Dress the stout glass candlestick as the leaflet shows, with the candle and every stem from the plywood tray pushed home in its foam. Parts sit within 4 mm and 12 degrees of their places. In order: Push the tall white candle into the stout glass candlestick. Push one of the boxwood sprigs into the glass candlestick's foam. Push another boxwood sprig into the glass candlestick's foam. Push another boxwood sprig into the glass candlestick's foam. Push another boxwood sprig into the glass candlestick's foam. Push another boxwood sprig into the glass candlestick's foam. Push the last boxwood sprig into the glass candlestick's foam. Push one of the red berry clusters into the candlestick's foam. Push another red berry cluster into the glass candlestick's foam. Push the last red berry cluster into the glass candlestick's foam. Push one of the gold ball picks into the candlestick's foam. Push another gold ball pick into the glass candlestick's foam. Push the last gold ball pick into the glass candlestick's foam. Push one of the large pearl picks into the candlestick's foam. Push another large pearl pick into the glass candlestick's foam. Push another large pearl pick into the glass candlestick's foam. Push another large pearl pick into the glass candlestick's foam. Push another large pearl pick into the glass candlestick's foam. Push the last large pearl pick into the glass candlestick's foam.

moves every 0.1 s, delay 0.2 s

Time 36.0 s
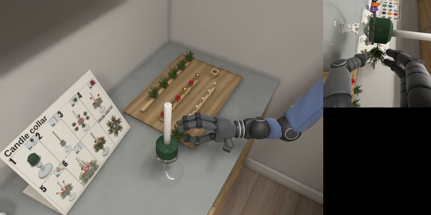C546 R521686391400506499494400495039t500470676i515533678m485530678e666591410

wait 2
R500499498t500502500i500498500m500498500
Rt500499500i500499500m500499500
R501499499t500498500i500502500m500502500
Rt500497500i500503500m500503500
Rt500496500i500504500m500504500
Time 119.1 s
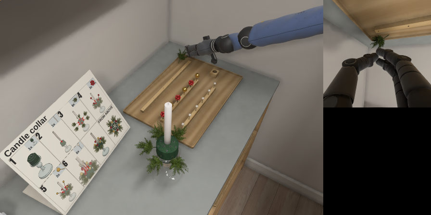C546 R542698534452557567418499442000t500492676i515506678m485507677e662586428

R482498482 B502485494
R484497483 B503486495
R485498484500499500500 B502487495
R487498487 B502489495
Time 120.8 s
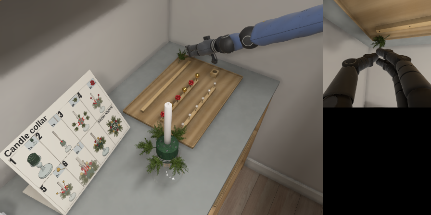C546 R542699534452556568418500442000t500492676i515506678m485507677e670589438

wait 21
R499493500497503500500t500500499i500500499m500501500
R497489503494507501500t500489501i500511501m500511501
R494488506488513501500t500475502i500522501m500528502
R493490508483519502500t500463501i500537501m500534501
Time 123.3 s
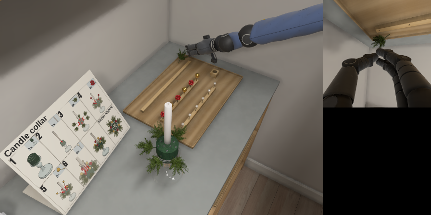C546 R542697535454558567417498445000t500492676i515506678m485507678e670588438

R490491510478524503500i500530500m500526500
R491495511475527503500t500481499i500522499m500519499
R491499511473528503500t500492499
R493504509473528503500
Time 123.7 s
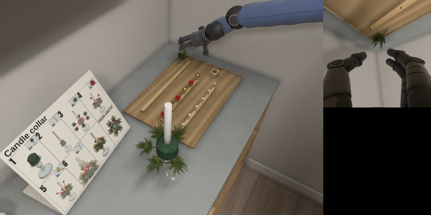C546 R539695539470573561405483474060t500457677i515540679m485539679e662590440

R494506507474525503500
R495507505477522503500
R496507502483517501500
R497506500488511500500
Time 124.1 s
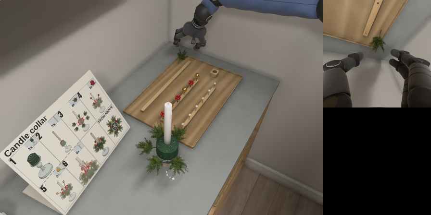C546 R537697543484591539405475519072t500452677i515546678m485547678e639595441

hold
R501498498498502500500
R501498498
hold
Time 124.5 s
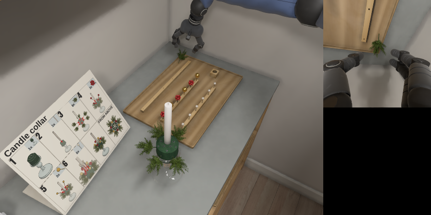C546 R536700544487595528409477535072t500452677i515546678m485547678e622596441

Re487496501
Re489491502
Re490489503
Re490489503
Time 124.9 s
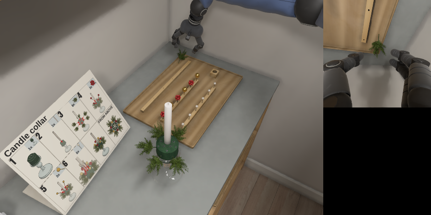C546 R535700543487595527409478535072t500452677i515546678m485547678e621595442

R500497497e488487504
Re487485504
R500497498e487487503
Re488489502
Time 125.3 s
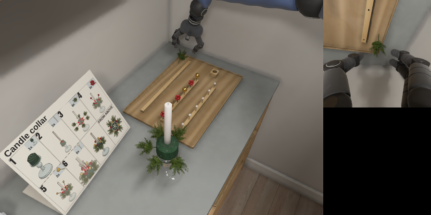C546 R535700543487595528409478535072t500452677i515546678m485547678e621589443

Re487490502
R500498498e487490501
Re486490501
Re486489501
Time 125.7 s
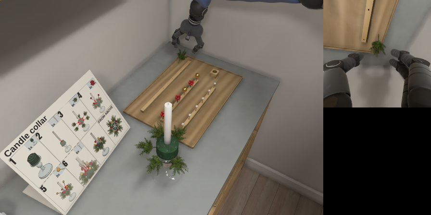C546 R536700544487595528409477536072t500452677i515546678m485547678e620583445

R500498497e485490501
Re486491500
Re484491501
Re485490500
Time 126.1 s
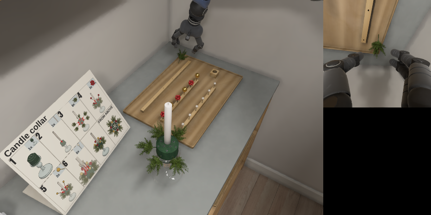C546 R535700544487595528409477536072t500452677i515546678m485547678e619576447

Re484491500
Re485491499
R501498497e484493500
Re484493500
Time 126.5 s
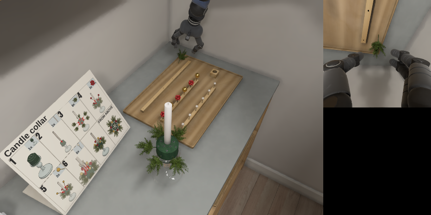C546 R535700544487595528409477536072t500452677i515546678m485547678e616570448

Re483493500
hold
Re486500499
hold
